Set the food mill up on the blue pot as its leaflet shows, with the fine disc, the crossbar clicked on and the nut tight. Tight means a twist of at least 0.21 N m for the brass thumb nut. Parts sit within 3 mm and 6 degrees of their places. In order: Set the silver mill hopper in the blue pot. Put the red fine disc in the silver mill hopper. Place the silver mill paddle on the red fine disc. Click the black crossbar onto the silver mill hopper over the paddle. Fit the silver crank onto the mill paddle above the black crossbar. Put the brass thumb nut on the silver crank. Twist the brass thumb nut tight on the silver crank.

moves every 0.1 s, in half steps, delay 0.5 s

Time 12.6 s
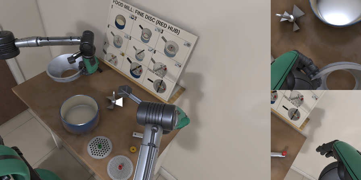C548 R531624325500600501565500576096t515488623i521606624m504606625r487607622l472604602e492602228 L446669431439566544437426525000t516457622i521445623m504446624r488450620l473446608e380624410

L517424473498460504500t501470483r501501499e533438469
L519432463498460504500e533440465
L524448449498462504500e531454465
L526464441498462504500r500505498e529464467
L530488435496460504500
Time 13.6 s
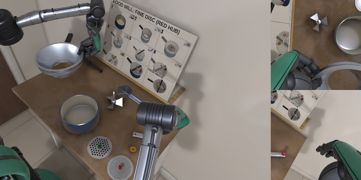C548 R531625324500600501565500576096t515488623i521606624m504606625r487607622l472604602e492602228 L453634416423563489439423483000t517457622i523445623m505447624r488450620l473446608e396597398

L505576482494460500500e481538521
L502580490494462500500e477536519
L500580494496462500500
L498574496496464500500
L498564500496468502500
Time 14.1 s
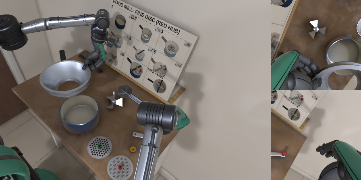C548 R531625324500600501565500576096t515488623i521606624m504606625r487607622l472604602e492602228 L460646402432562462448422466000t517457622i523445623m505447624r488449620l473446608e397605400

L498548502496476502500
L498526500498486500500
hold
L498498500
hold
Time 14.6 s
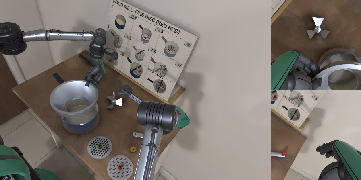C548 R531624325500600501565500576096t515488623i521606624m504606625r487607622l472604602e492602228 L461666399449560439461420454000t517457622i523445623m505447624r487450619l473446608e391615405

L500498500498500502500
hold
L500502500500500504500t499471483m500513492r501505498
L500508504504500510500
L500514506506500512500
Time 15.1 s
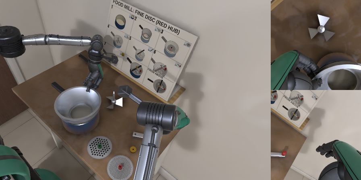C548 R531624324500600501565500576096t515488623i521606624m504606625r487607622l472604602e492602228 L461671399455560434465420451000t517457622i523445623m505447624r487450619l473446608e390617406

L500516502
L500516500t499471483m503510494r501503499
L498516500
L498512500500500500500t498484493i498507497m500506497r501501499
Lt499500500i500499500m495503499r499500500
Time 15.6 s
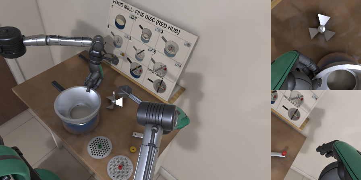C548 R531624325500600501565500576096t515488623i521606624m504606625r487607622l472604602e492602228 L461672400453560435467420450000t516457622i523445623m503448623r488451619l473446608e391617404

L500498498t500501500m496501499r499499500l500499500
L500496496t500501499i501498500m499498500r499498500l500498500
L498494496t500501499i500498500m499497500r500497500l500497500
L496492496t500502500i500498500m499496500r500497500l500496500
L496492496t500511501i500489501m499489501r500491500l500491500
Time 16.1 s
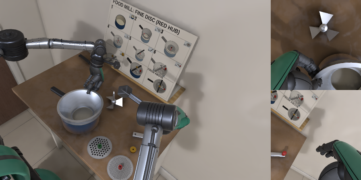C548 R531624325500600501565500576096t515488623i521606624m504606625r487607622l472604602e492602228 L461676400451560436469420448000t516458623i522445623m505448623r488451619l473446608e393619403

L498492496t499512502i500487501m501488502r500490501l500491501
L498494498i498488501m501491502r500488502l500491501
Lt499505501i498497501m502495502r500491502l500494500
Li498499501
hold
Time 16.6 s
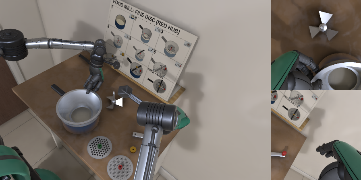C548 R531625325500600501565500576096t515488623i521606624m504606625r487607622l472604602e492602228 L460675399451559436470420449004t516461622i523440624m502445622r487447620l473442608e393619404

L500500500
hold
Ri501500500r500492501l500499501 Li500498501
Ri502500500m501500500r500462496l502480507
Rm502500500r502438471l505448498
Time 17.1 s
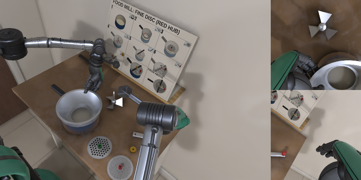C548 R531625324500600501565500576096t515488623i521606624m504606625r487607622l472604602e492602228 L460674399451559436470420449027t515473624i520431625m504433625r487432622l473430609e392618404

Ri502500500m502500500r502448450l507438471
Rr503476452l505461452 Li501497500
Rl502488465
Rl500501484
Rr500500498
R496510500500496500500l500501497 L504498508
R486530500500488500500 L513494522
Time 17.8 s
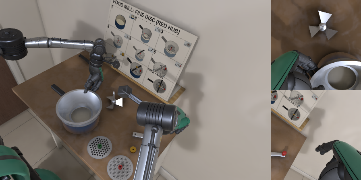C548 R531624324500600501565500576096t515488623i524605624m506606625r490541582l478541587e492602228 L460674399451559436470420449027t515473624i520431626m504433625r487432622l473430609e392618404

R474552501500476500500t500505501i500491501m500494500e523652531 L517478529
R466570503500468500500t500511501i500486501m500489500e507662532 L515452523i500502500
R460582499498464500500t500511501i500487500m500488500e485632522 L499436518504504494500i500504500
R456584497498462500500t500513500i500489500m500488500 L473432515511510482500i500504500e437458542
R454584497498462500500t500512500i500488500m500488500 L447440518515512472500t500507500i500496500m500493500r500493500l500494500e396460565
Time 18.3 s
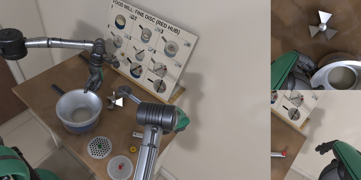C548 R530626324500600501564500577096t515488623i524605624m506606625r490540566l478539560e494610228 L461674400451559436470420449028t515473624i521429626m504433625r487432622l473430609e394618403

R456584499498462500500t500512500i500488500m500488500 L433452520517514469500t500512500i500489500m500488500r500488500l500488500
R458584499498462500500t500512500i500488500m500488500 L429462520515516466500t500516500i500485500m500484500r500484500l500484500
R460584499500462500500t500511500i500488500m500488500 L427466520513516466500t500517500i500483500m500483500r501485500l500484499
R460584499500462500500t500510500i500495500m500488500 L425470522511516466500t500518500i500483500m500483500r500483500l500485497
R458584499500462500500t500509500i500495500m500495500 L423472522511516466500t500518500i500483500m500483500r500485499l500487495
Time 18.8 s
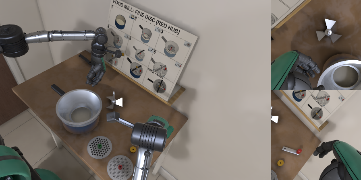C548 R522645324500600501539500592071t515503624i524587625m506591625r490540566l478539560e490643233 L460662406453566441461425446027t515474624i521432626m504432625r487432622l473430609e386610408

R460584499500462500500t500503500m500495500 L423472522509516466500t500516498i500485498m500484499r500487500l500488494
R462586499500462500500t500503500 L423474524509516466500m500490500r500491500
R468578499500466498500t500503499i499497499m500497499r500500499l501500499 L429476522507514468500r500493500e387508482
R476566499500472498500t501514496i499492498m500493497r500500497l501500498 L437478520505514472500e401506477
R486544498500482500500t500502500i500499500m500499500r500500499l501500500 L456484513503510480500e433506480
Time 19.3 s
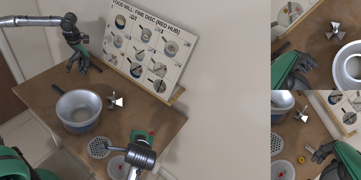C548 R511666324500600500506500600036t515520624i524571625m506571625r490540566l478539560e480655231 L443653412469585456435448445078t515499625i521406626m504407626r487407622l472405607e353609417

R494520500t500508498i500497499m500496499r500500499l500500499 L478492507e468502489
R498504500500498500500t499494502i500505501m500503502r500500502l500500501
Rm500503501r500500501
hold
hold
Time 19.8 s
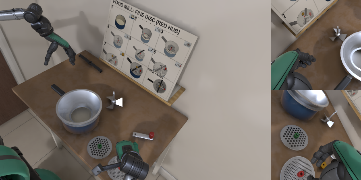C548 R503686324501600500477500597018t516531622i523563624m506565624r490540565l479539559e474659229 L426647417489593466417473452096t515512623i521394624m504394626r487394622l473397603e326611413

hold
hold
hold
hold
hold
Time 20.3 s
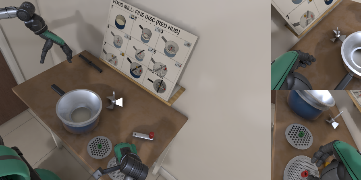C548 R503687324501600500475500597027t515526624i523568625m506568625r490540566l479539560e474659229 L424647418491593466416474453096t515512623i521394624m504394626r487394622l472396603e325611412

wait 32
R502514498500500502500
R504528496
R502538496500500504500
R500536498
R500532500
R500526500
R500516500
hold
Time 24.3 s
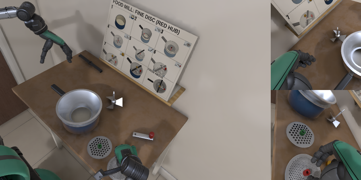C548 R503692323500600500475500597027t515526624i523568625m506568625r490540566l479539560e473660229 L424647418491593465416474453096t515512623i521394624m504394626r487394622l472396603e325611412

hold
Rt500504500i500498500m500497500
Rt500506500i500496500m500495500
Ri500495500m500495500
Rt500505500i500495500m500495500
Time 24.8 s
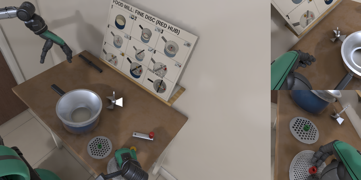C548 R503697323499600500475499597027t515526624i523568625m506568625r490540566l479539560e472661229 L424647418491593465416474453096t515512623i521394624m504394626r487394622l472396603e325611412

Rt500504500i500495500m500495500
Rt500504500i500495500m500495500
Rt500505500i500495500m500495500
Rt501500500i500499500m500495500
Rt501504499i500498499m500498499
Rt501509497i499497499m500497498r500501498l500500498
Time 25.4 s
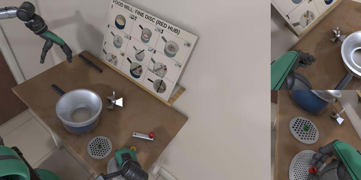C548 R503697323499600500475499597013t515533625i523561625m506560625r490540566l479539560e471661229 L424647418491593465416474453096t515512623i521394624m504394626r487394622l472396603e325611412

R500498498t501510497m500498498r500500497
R500482500t501510497i499496499m500496498r500500497l501500497
R500464500i500495498r500500497
R500450500t500508498r500500497l501500498
R500444500r500500497l500500498
R502446502t500510497i499495499m500495498r500500497l500500498
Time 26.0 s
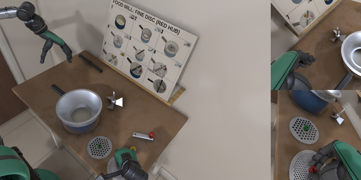C548 R503697323499600500475499597009t515535625i523559626m506557626r490541565l479539559e471661229 L424647418491593465416474453096t515512623i521394624m504394626r487394622l472396603e325611412

R502454500t500511497l500500498
R500472500t500512496i498494498m499494497r500501497l500501498
Rt500511496l500501498
Rl500501498
Ri499494498r499501499
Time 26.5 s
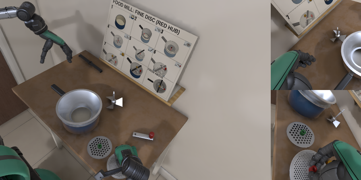C548 R503687323499600500475499597007t515535624i524558625m506557625r490540560l479540555e475659229 L424647418491593465416474453096t515512623i521394624m504394626r487394622l472396603e325611412

hold
hold
Rr500502499l500501499
hold
hold
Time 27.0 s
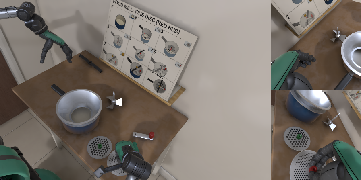C548 R503682323499600500475500597007t515536624i523558625m505557625r491541557l479541552e476658229 L424647418491593465416474453096t515512623i521394624m504394626r487394622l472396603e325611412

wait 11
Rt499511497m501495498
hold
hold
hold
hold
hold
hold
R498476502
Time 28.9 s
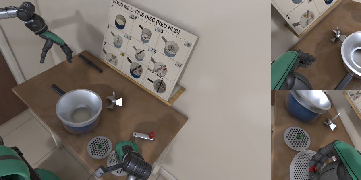C548 R503683323499600500475499597007t515536624i524558625m507557625r490543556l478542551e476658229 L424647418491593465416474453096t515512623i521394624m504394626r487394622l472396603e325611412

R496452506
R485428518502500500500
R473420531
R456424549
R446436562500500502500
R436452572502500502500
R431466578
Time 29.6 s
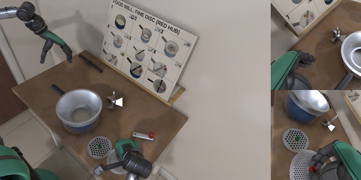C548 R503676324499600500475499597007t515536624i524558625m507557625r490543556l478542551e479656231 L424647418491593465416474453096t515512623i521394624m504394626r487394622l472396603e325611412

R427480582e529516585
R425488584504500502500
R423496584
R425502582
R425512580
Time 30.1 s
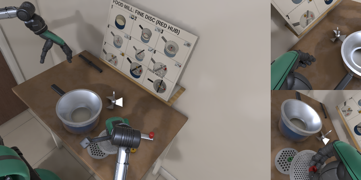C548 R490661338499600500475499597007t515536624i524558625m507557625r490543556l478542551e492649242 L424647418491593466416474453096t515512623i521394624m504394626r487394622l472396603e325611412

R427522580
R430538576504500502500
R436552568
R446570554
R461580541
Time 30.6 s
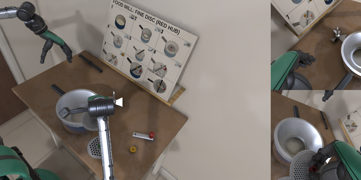C548 R474659357498600501475498597007t515536624i524558625m507557625r490543556l478542551e495654263 L424647418491593466416474453096t515512623i521394624m504394626r487394622l472396603e325611412

R475576523t501511496
R488562510
R496536502
hold
R500500500502498500500
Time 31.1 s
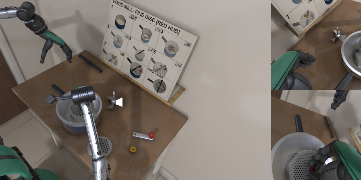C548 R456672376497600502476497597007t515536624i524558625m507557625r490543556l478542551e488663281 L424647418491593466416474453096t515512623i521394624m504394626r487394622l472396603e325611412

R500500500
hold
hold
hold
hold
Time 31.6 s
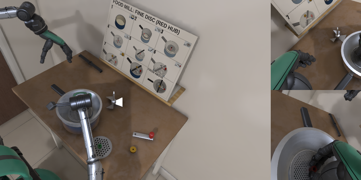C548 R454683378497600503476497597007t515536624i524558625m507557625r490543556l478542551e486666279 L424647418491593466416474453096t515512623i521394624m504394626r487394622l472396603e325611412

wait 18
R502502500
R504508500500502500500
R504512498
R502516498
R500518498
R500518500t501508498i499496499m499495498
R500510500t500503499i500499499m500498499
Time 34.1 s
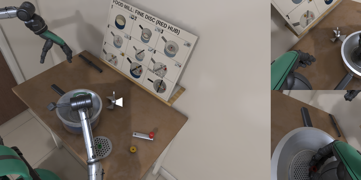C548 R455683378496600503475496597007t515536624i524558625m507557625r490543556l478542551e486666278 L424647418491593465416474453096t515512623i521394624m504394626r487394622l472396603e325611412

Rt500499500i500501500m500501500
Ri500501500m500502500
Rt500498500i500502500m500502500
Rt500497500i500502500m500502500
Rt500493500i500506500m500507500r500499501l500499501
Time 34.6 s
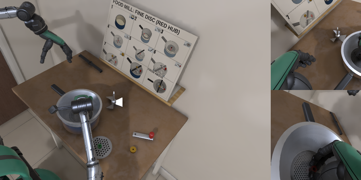C548 R455687378496600503476496597007t515536624i524559625m506557625r490543556l478542551e485667277 L424647418491593465416474453096t515512623i521394624m504394626r487394622l472396603e325611412

Rt499490500i500506500m500508500r500499502
Rt499489501m500506500r500498506l500499504
Rt499490501m500502500r500499504l501497505
Rr500499507l501499506
Rt500494501r500499505
Rr500499503l500501503
Rr500500502l500500502
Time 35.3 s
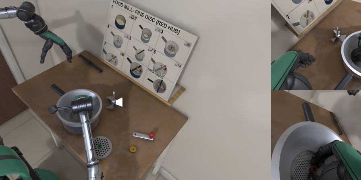C548 R455687378496600503476496597022t515529624i524566625m507567625r490542557l478541552e485667277 L424647418491593465416474453096t515512623i521394624m504394626r487394622l472396603e325611412

Rr500500501
Rt499497501
Rt499498500
Rt499499500
hold
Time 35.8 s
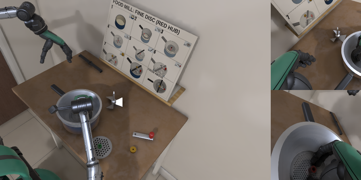C548 R455687378496600503476496597029t516524625i524567625m507567625r490540566l478539560e485667277 L424647418491593465416474453096t515512623i521394624m504394626r487394622l472396603e325611412

hold
Rt499500501
hold
Rt498501500
hold
hold
R502504500t499501500
hold
Rt499502500
Rt498502500
hold
hold
hold
Rt498502499
hold
hold
hold
Rt499502500 L500500500
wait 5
Li501500500m501500500r500518501l500505503
Li502500500m502500499r501548490l502530506
Lr502562460l506559489
Lm502500500r502542449l506556460
Lr502516461l504528455
Lr501502485l501505473
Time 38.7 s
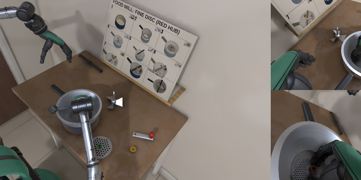C548 R455687378496600503476496597026t515526624i524567625m507567625r490540566l478539560e485667277 L424647418491593466416474453096t515512623i521394624m504394626r487394622l472397603e325611412

Rt500502500 Ll500499489
Lr500499496
Lr500500498l500500498
R500488500 L516506497502502498500r500500498l500500499
R500464500 L538514493504502498500t500497501i500503501m500501500r500500499
